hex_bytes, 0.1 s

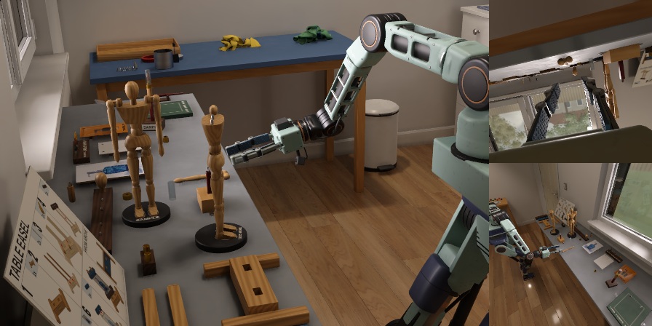R -55 653 1700, -95 22 -21, 22 5 -97, 54. Base. Camera 723, -2 37 93, 100 5 0

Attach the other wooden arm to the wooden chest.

8537FD7F67FB7E27F79C5800800800
